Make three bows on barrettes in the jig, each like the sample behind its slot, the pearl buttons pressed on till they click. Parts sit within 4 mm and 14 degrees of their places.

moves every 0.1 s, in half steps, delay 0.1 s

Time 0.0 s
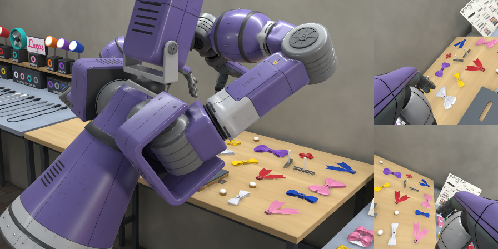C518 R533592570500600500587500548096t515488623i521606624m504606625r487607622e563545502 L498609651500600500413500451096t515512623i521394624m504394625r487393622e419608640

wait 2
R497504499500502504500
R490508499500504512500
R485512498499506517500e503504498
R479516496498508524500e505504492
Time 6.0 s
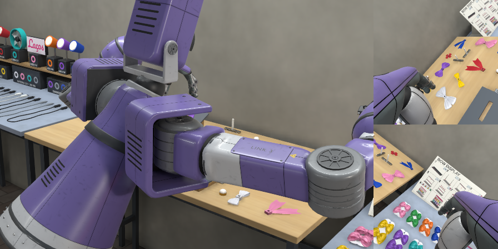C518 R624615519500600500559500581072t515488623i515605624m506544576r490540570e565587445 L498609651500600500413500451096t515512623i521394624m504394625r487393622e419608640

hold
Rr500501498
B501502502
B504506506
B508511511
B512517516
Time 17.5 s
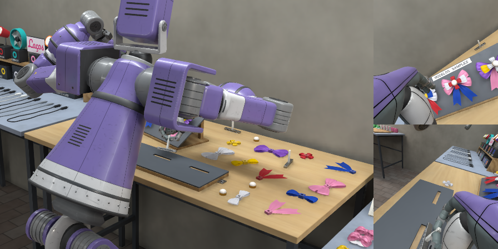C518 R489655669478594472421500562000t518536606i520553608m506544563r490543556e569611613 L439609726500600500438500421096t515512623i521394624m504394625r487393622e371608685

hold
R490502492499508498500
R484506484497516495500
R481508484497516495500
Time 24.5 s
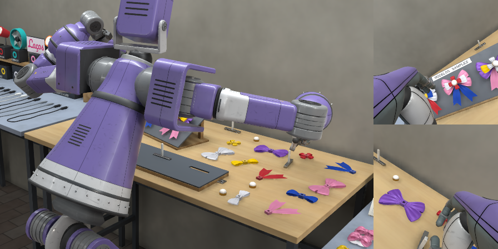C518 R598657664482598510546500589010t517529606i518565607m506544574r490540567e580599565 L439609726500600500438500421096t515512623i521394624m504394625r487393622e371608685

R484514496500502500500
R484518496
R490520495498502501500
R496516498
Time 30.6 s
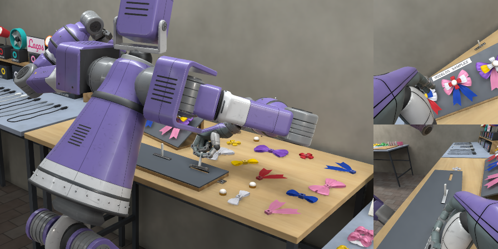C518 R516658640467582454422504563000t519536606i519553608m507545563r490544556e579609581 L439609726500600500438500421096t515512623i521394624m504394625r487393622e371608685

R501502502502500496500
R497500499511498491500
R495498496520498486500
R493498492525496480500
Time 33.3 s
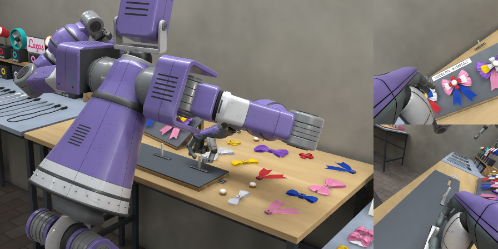C518 R515660639480597487421492561012t518527607i517566608m507543571r490540563e579607567 L439609726500600500438500421096t515512623i521394624m504394625r487393622e371608685

hold
hold
R500488500e503488501
R503476501t499499500
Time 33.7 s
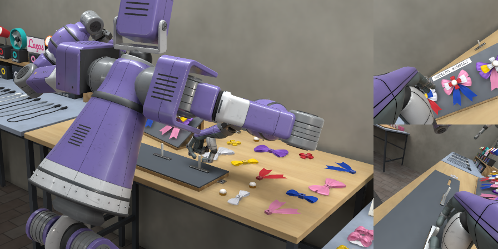C518 R515659639480597487421492561012t518528607i517566608m507544574r490540566e579606567 L439609726500600500438500421096t515512623i521394624m504394625r487393622e371608685

R515472502500506500500
R534478503500512500500
R566490505502524499500
R591502508501534497500
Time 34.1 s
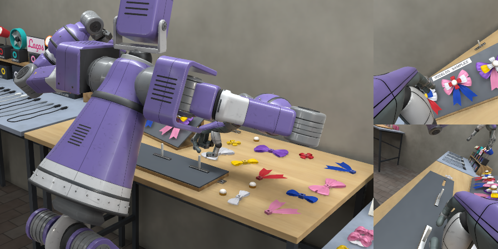C518 R523655639479597490427492568013t517527607i517566608m507544574r490540566e579602562 L439609726500600500438500421096t515512623i521394624m504394625r487393622e371608685

R607508508501542497500
R620508510500546496500
R625508509500546496500
R625508506500546496500
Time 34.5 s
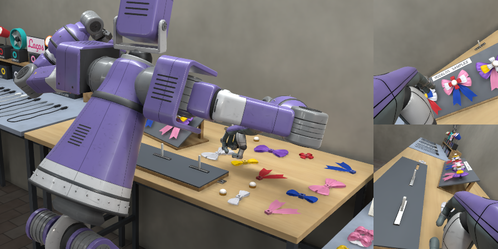C518 R547656641479598496452493588013t517527607i517566608m507544574r490540566e577599551 L439609726500600500438500421096t515512623i521394624m504394625r487393622e371608685

R623508507500546496500
R621510507499546494500
R621510507499548494500
R622508506499548494500e501490497
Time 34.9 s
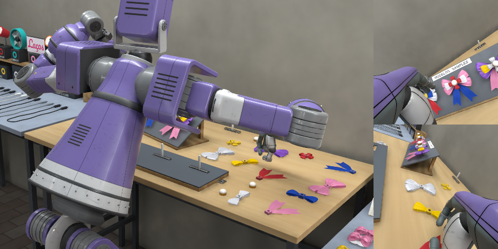C518 R571658643482598501481495598013t517527607i517566608m507544574r490540566e576598548 L439609726500600500438500421096t515512623i521394624m504394625r487393622e371608685

R621508507499548494500
R623508507497548495500
R623510507497550495500
R623510507497550495500
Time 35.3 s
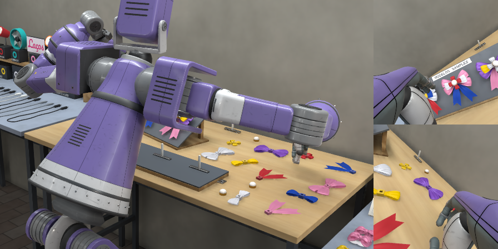C518 R597660644486599505516497599013t517527607i517566608m507544574r490540566e577597549 L439609726500600500438500421096t515512623i521394624m504394625r487393622e371608685

R622510508497552495500
R621508507495552496500
R623508507495552496500
R622510508496552498500e511508568
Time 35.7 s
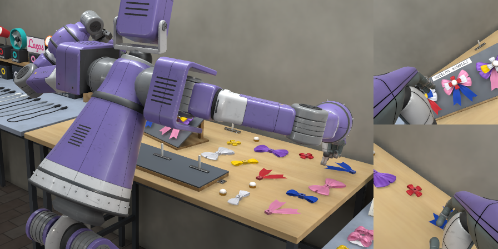C518 R627662645491599507556499583013t517527607i517566608m507544574r490540566e579600560 L439609726500600500438500421096t515512623i521394624m504394625r487393622e371608685

R610510509496548498500e509504574
R593508507495540496500
R569506505497530495500
R543502505498518497500
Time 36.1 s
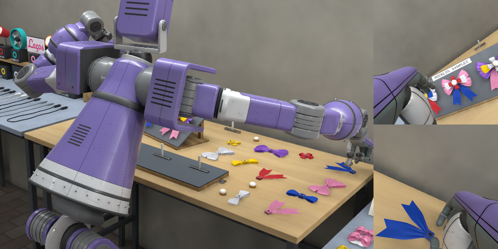C518 R647664646494600507578500563013t517527607i517566608m507544574r490540566e581601575 L439609726500600500438500421096t515512623i521394624m504394625r487393622e371608685

R518502503499508498500
hold
hold
hold
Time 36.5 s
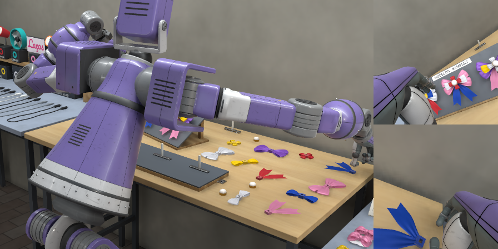C518 R650664647495600507580500560013t517527607i517566608m507544574r490540566e581602577 L439609726500600500438500421096t515512623i521394624m504394625r487393622e371608685

R492508502
R484516505
R480522505
R481522504
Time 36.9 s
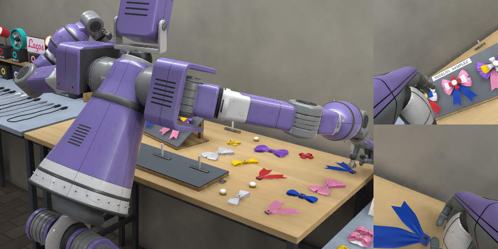C518 R648666647495600507580500560013t517527607i517566608m507544574r490540566e581602576 L439609726500600500438500421096t515512623i521394624m504394625r487393622e371608685

R486524504
R494522501
R497518502
R498512501
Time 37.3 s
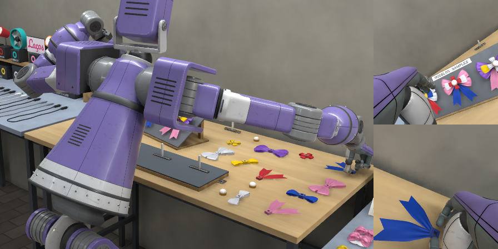C518 R645671648495600507580500560013t517527607i517566608m507544574r490540566e580604576 L439609726500600500438500421096t515512623i521394624m504394625r487393622e371608685

R500508500
R500506500
R500504500i500501500
hold
Ri500501500
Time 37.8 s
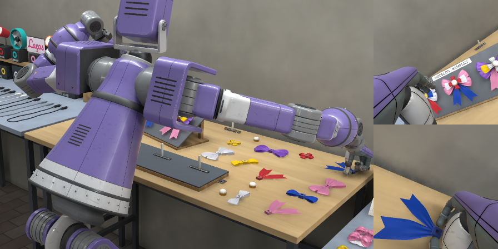C518 R645672648495600507580500560013t517527606i517566608m507544574r490540566e580605576 L439609726500600500438500421096t515512623i521394624m504394625r487393622e371608685

hold
Rt501500500
R500502500
R500500500t501503500i500498500
Rt500505500i500495500
hold
Ri501495500
Rt500502500i501495500
Rt500501500i500498500
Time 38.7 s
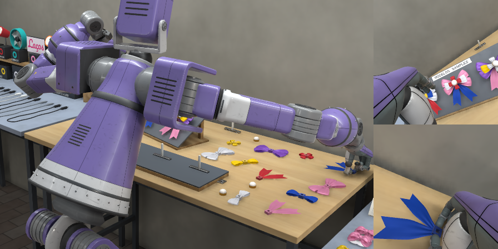C518 R645672648495600507580500560006t517532606i518561608m507544574r490540566e580605576 L439609726500600500438500421096t515512623i521394624m504394625r487393622e371608685

Rt500497500i500500499
Ri500501499m500500499r500500499
hold
Rt500501499i500498500
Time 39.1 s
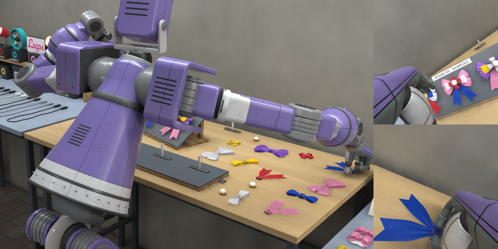C518 R645672648495600507580500560007t517530606i518561607m507544574r490540566e580605576 L439609726500600500438500421096t515512623i521394624m504394625r487393622e371608685

Rt500502500r500500499
Rm500500499
hold
R500498500
R500486500
R498474501
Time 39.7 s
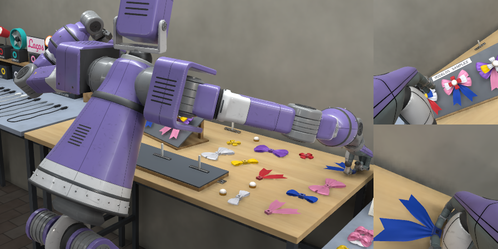C518 R645672648495600507580500560006t517531607i518560608m507544572r490540564e580605576 L439609726500600500438500421096t515512623i521394624m504394625r487393622e371608685

R494460501500498500500
R482456501500494500500
R458464504501486502500e502476464
R431478509501478502500
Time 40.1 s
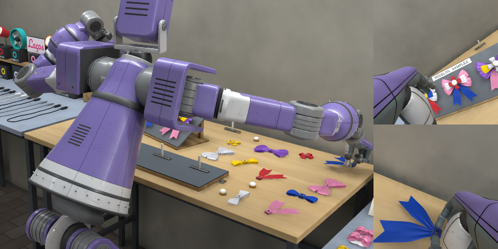C518 R643665648495600507579500562006t517531607i518560608m507544572r490540564e581601573 L439609726500600500438500421096t515512623i521394624m504394625r487393622e371608685

R402486512501468502500
R387488514502462503500
R382488513502460503500
R378488515502460503500
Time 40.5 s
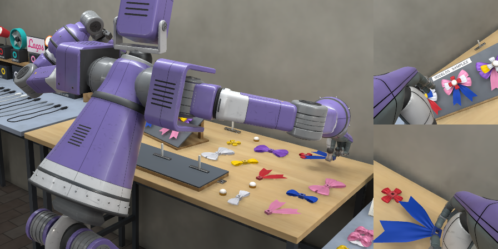C518 R621660651492599506561500579006t517531607i518560608m507544572r490540564e580598560 L439609726500600500438500421096t515512623i521394624m504394625r487393622e371608685

R378488515500460504500
R378488515501460506500e497490483
R377488516501458506500e500490496
R378488515500458504500
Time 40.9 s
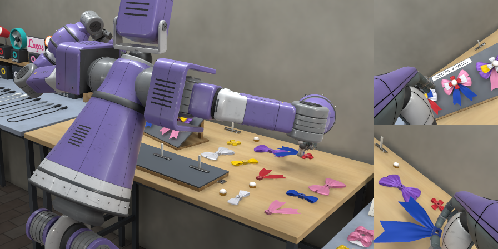C518 R596658654488599505536500593006t517531607i518560608m507544572r490540564e579596556 L439609726500600500438500421096t515512623i521394624m504394625r487393622e371608685

R377488516500460504500
R379488517500460504500
R378488518500460504500
R379486517500460504500
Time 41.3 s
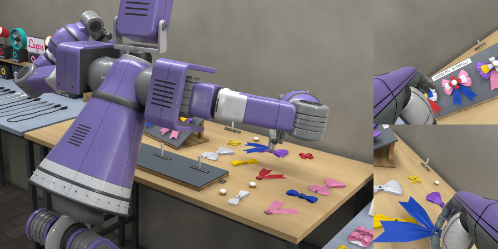C518 R573655656486599502510500599006t517531607i518560608m507544572r490540564e579597558 L439609726500600500438500421096t515512623i521394624m504394625r487393622e371608685

R381486516500460504500e507502543
R377488516499460505500e509500553
R381488516498460504500
R379486517499460503500
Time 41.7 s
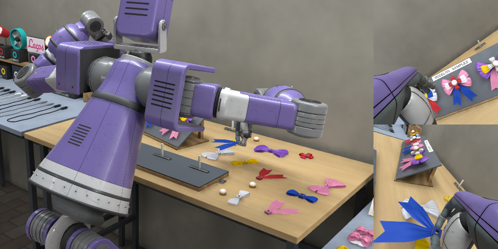C518 R547652660483599497481500598006t517531607i518560608m507544572r490540564e581598567 L439609726500600500438500421096t515512623i521394624m504394625r487393622e371608685

R381486516499462503500
R381488516499462505500
R377488516499460505500e487506599
R378486518498460504500
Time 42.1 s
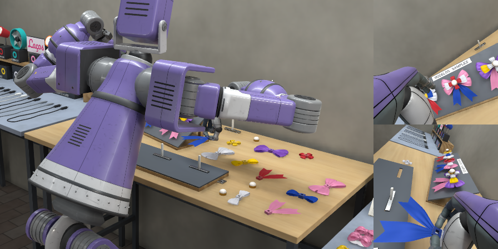C518 R517649663483598490450500586006t517531607i518560608m507544572r490540564e580600589 L439609726500600500438500421096t515512623i521394624m504394625r487393622e371608685

R382486517498462501500
R385488515499462503500
R402492512499468503500
R426498509499476503500e466502567
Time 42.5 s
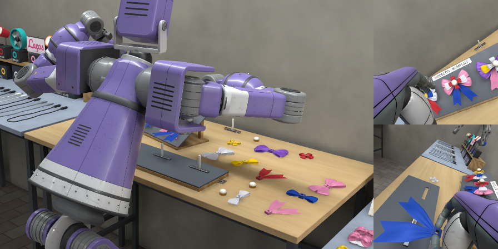C518 R495647666485598485430501571006t517531607i518560608m507544572r490540564e575601607 L439609726500600500438500421096t515512623i521394624m504394625r487393622e371608685

R456510505499486503500
R480518502
R496514500
R500506500500500500500i500499500
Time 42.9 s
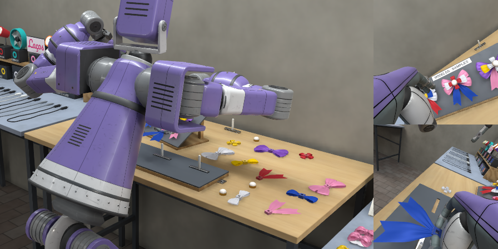C518 R484649667486597482422500562006t517531607i518560608m507544572r490540564e569603616 L439609726500600500438500421096t515512623i521394624m504394625r487393622e371608685

hold
hold
R501508490
R500516481
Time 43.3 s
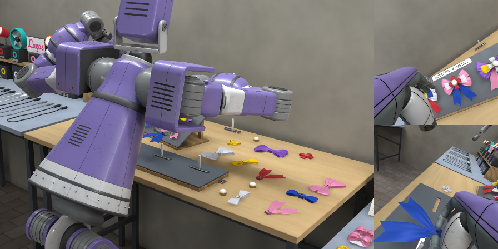C518 R484649667486597482422500562005t517531607i518560608m507544572r490540564e569603616 L439609726500600500438500421096t515512623i521394624m504394625r487393622e371608685

R501520478
R502518480
R502516487
R500514496
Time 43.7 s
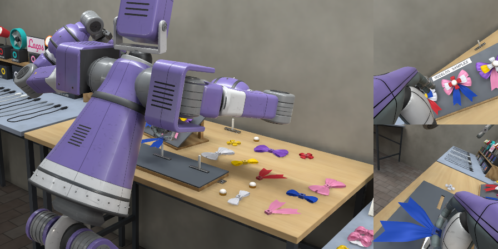C518 R484653663486597482422500562005t517531607i518560608m507544572r490540564e570606613 L439609726500600500438500421096t515512623i521394624m504394625r487393622e371608685

R500512500
R500510500
R500510500
R500508500
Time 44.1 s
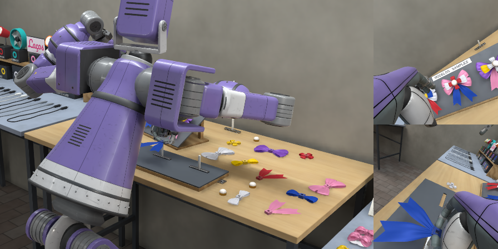C518 R484655663486597482422500562005t517531607i518559608m507544572r490540564e570607613 L439609726500600500438500421096t515512623i521394624m504394625r487393622e371608685

R500506500
hold
R500500500
hold
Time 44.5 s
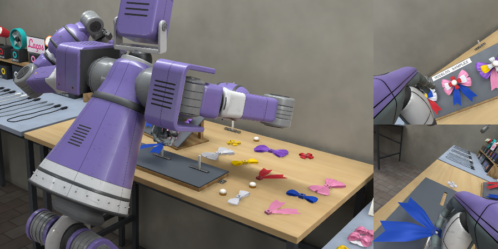C518 R484657663486597482422500562005t517531607i518559608m507544572r490540564e570608613 L439609726500600500438500421096t515512623i521394624m504394625r487393622e371608685

R500502500
R500514500
R500526500
R500530500
R500530500
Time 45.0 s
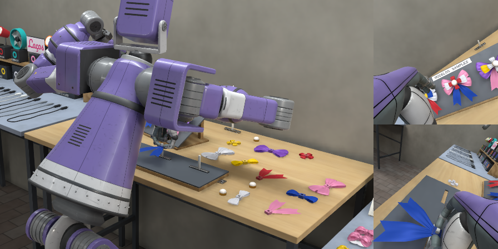C518 R484661663486597482422500562005t517531607i518559608m507544572r490540564e570610612 L439609726500600500438500421096t515512623i521394624m504394625r487393622e371608685

R500526500
R500524500
hold
R500506500t500499500i500501500
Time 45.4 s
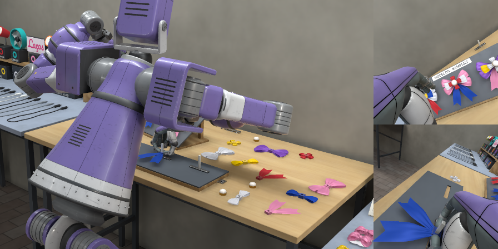C518 R484666663486597482422500562005t517531607i518559608m507544572r490540564e569613612 L439609726500600500438500421096t515512623i521394624m504394625r487393622e371608685

Rt500498500i500502500
Rt500497500i500503500
Rt500497500i500503500
Rt500496500i499506500m500500501r500500501
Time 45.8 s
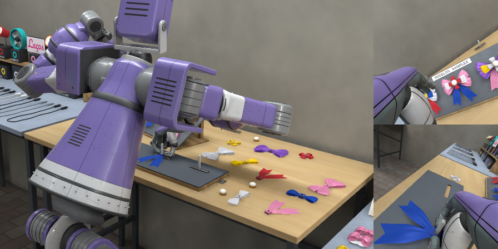C518 R484666663486597482422500562009t517529607i518562608m507544572r490540564e569613611 L439609726500600500438500421096t515512623i521394624m504394625r487393622e371608685

Rt500498500m500500502
hold
Rr500500501
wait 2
R500486500e502486503
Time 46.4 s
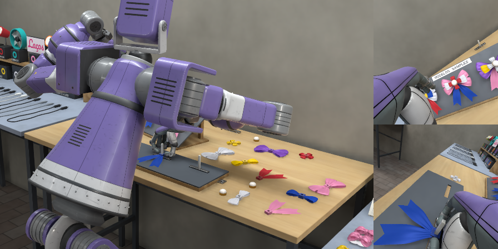C518 R484666663486597482422500562014t517526607i517567608m507544574r490540566e569613611 L439609726500600500438500421096t515512623i521394624m504394625r487393622e371608685

R500470500t500503500i500497500e505476504
R500454500t500505498i501495498r500500499
R504448502t500502500i500498500r500500501
R522462513503500498500t501505498i501495498m500500499r500500499
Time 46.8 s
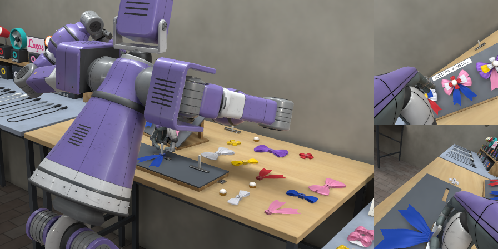C518 R484659663486597482422500562009t517529606i518564607m507544574r490540566e570608612 L439609726500600500438500421096t515512623i521394624m504394625r487393622e371608685

R543484525506502494500t501510496i502491496m500500497r500500497
R569498540509502492500t500499501i500501501m499500501r501500500
R589502554513502490500i499504502r500500501
R599504560514502489500m500500502e514486480
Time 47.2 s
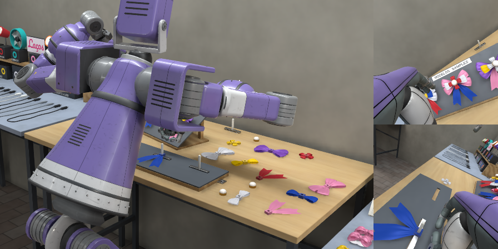C518 R493655668489599487422500563000t518536604i519558605m507544572r490540564e572605610 L439609726500600500438500421096t515512623i521394624m504394625r487393622e371608685

R603504562515502486500t500497501e511484484
R605502563517502485500e508490486
R604502561516502488500e505494490
R603506559515502486500
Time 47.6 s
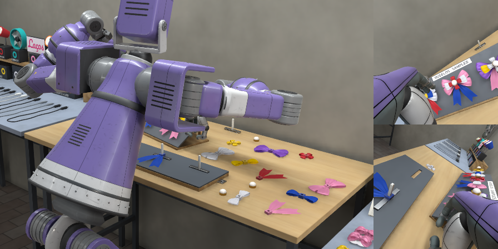C518 R515656682498600498423500564009t518529607i518564608m506544574r490540566e574603606 L439608726500600500438500421096t515512623i521394624m504394625r487393622e371608685

R605504563517502485500
R601504563515502486500
R600504561515502486500
R594504556515502486500e491502517
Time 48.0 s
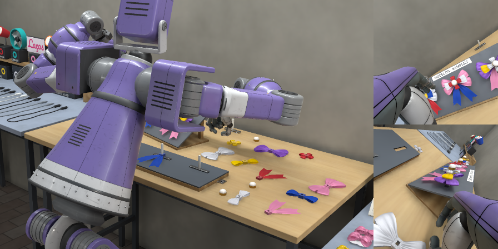C518 R541657697509599510424500565010t518529607i518564608m507544574r490540566e573604608 L439609726500600500438500421096t515512623i521394624m504394625r487393622e371608685

R580504548513502490500e491500520
R557502533509502492500
R534502522506500494500
R515500510
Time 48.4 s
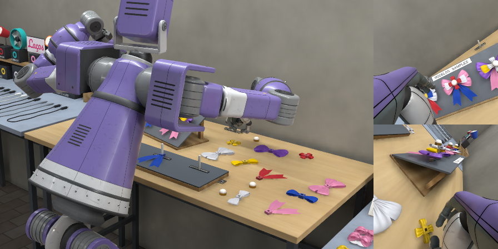C518 R556658706515597517425500566010t518529607i518564608m507544574r490540566e572604611 L439609726500600500438500421096t515512623i521394624m504394625r487393622e371608685

hold
hold
hold
B501503500
B502509500
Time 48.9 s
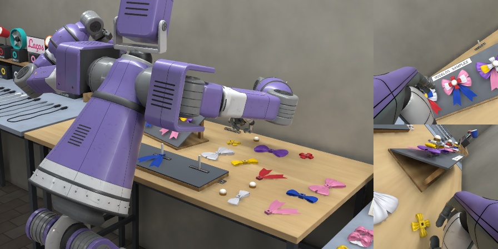C518 R558658707516597518425500566010t518529607i518564608m507544574r490540566e572604611 L439609726500600500438500421096t515512623i521394624m504394625r487393622e371608685

R499500503 B503516500
B505522500
B506527500
B507530500
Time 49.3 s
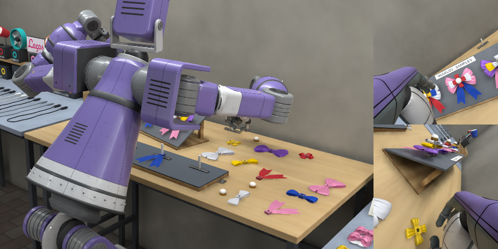C518 R554658712516597518425500566010t518529607i518564608m507544574r490540566e568604616 L435608730500600500438500421096t515512623i521394624m504394625r487393622e367608690

B507533500
B508535499
B508535499
B508534500
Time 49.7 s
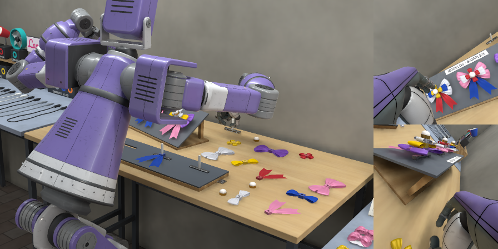C518 R543658724516597518425500566010t518529607i518564608m507544574r490540566e556604630 L425609743500600500438500421096t515512623i521394624m504394625r487393622e356608704

B507531500
B506528500
B505523500
B504518500
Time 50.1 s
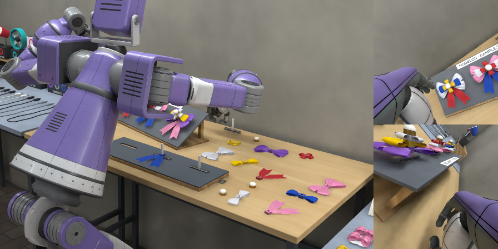C518 R535658735516597518425500566010t518529607i518564608m507544574r490540566e548604640 L416609754500600500438500421096t515512623i521394624m504394625r487393622e348608714

B503512500
B501505500
hold
hold
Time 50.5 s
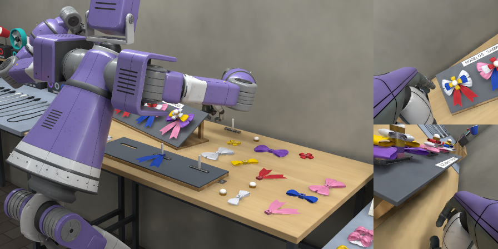C518 R532658738516597518425500566010t518529607i518564608m507544574r490540566e546604642 L413609757500600500438500421096t515512623i521394624m504394625r487393622e346608717

hold
hold
R509500507502500499500
R523498514503500498500
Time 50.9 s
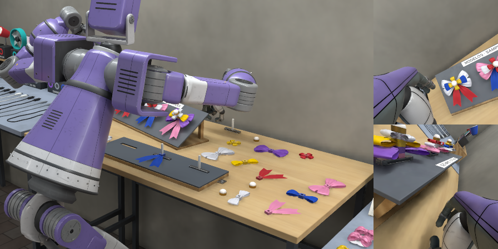C518 R533658738516597518425500566010t518529607i518564608m507544574r490540566e546605642 L414609757500600500438500421096t515512623i521394624m504394625r487393622e346608717

R543498525506502494500
R559496537509502492500
R568496543511502491500
R568496543510502489500
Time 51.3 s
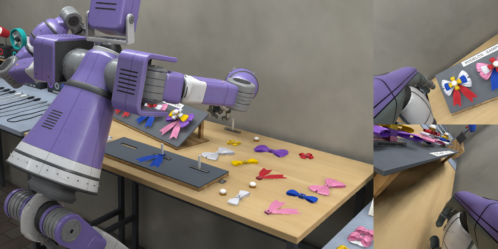C518 R541657743520595522425500566010t518529607i518564608m507544574r490540566e544605646 L414609757500600500438500421096t515512623i521394624m504394625r487393622e346608717

R552498532507502491500
R533498520506500494500
R517498509
hold
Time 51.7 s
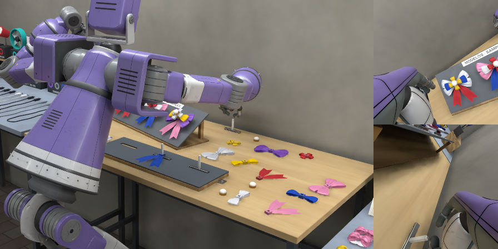C518 R552656750525593527426500567010t518529607i518564608m507544574r490540566e539605654 L414609757500600500438500421096t515512623i521394624m504394625r487393622e346608717

hold
hold
R500504496500498500500
R500510488500496500500
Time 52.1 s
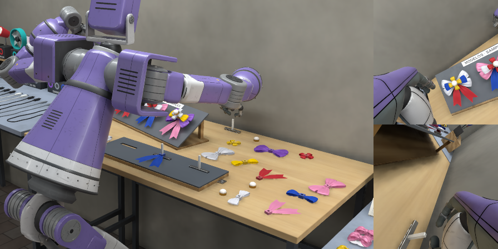C518 R553656751525593528425500567010t518529607i518564608m507544574r490540566e539605654 L414609757500600500438500421096t515512623i521394624m504394625r487393622e346608717

R500516484500496500500
R501518486500496500500
R499518491500496500500
R500516496
